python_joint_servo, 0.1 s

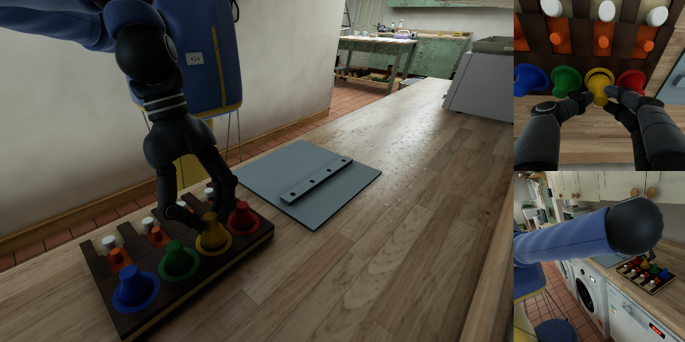R joints 121 59 -118 110 -69 3 47, 793 -404 1009, 32 7 -95, -6 100 5, 15, tips 0 -21 176, 15 17 178, -15 17 178. Torso joints 630. Camera 1090 -551 1310, -63 55 -54, 65 76 1
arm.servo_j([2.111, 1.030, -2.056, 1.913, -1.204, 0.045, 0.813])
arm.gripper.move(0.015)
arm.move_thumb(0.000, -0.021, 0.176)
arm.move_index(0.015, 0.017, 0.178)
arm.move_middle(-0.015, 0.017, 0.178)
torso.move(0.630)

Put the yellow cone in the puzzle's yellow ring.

arm.servo_j([2.102, 1.029, -2.056, 1.914, -1.198, 0.038, 0.814])
arm.gripper.move(0.001)
arm.move_thumb(0.000, -0.013, 0.173)
arm.move_index(0.015, 0.011, 0.176)
arm.move_middle(-0.015, 0.011, 0.176)
